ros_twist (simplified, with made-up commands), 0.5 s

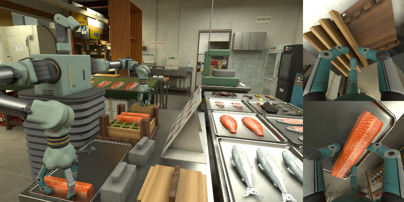R 363 -484 21, 0 0 -100, -1 -100 0, 70, tips 0 -43 147, 38 21 147, -37 22 147. L 378 362 84, 0 0 -100, 0 -100 0, 26, tips 0 21 147, 18 -11 147, -18 -11 147. Base. Camera 743 -902 427, -23 94 -24, 97 24 1

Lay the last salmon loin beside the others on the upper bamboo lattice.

right_twist: {linear: {x: -0.002, y: 0.002, z: -0.001}, angular: {x: 0.00, y: 0.00, z: 0.00}}
right_gripper: {position: 0.051}
right_thumb: {thumb_x: 0.000, thumb_y: 0.021, thumb_z: -0.004}
right_index: {index_x: -0.018, index_y: -0.013, index_z: -0.003}
right_middle: {middle_x: 0.016, middle_y: -0.012, middle_z: -0.003}
left_twist: {linear: {x: 0.000, y: 0.000, z: 0.000}, angular: {x: 0.00, y: 0.00, z: 0.00}}
left_gripper: {position: 0.026}
left_thumb: {thumb_x: 0.000, thumb_y: 0.000, thumb_z: 0.000}
left_index: {index_x: 0.000, index_y: 0.000, index_z: 0.000}
left_middle: {middle_x: 0.000, middle_y: 0.000, middle_z: 0.000}
cmd_vel: {linear: {x: 0.000, y: 0.000}, angular: {z: 0.000}}
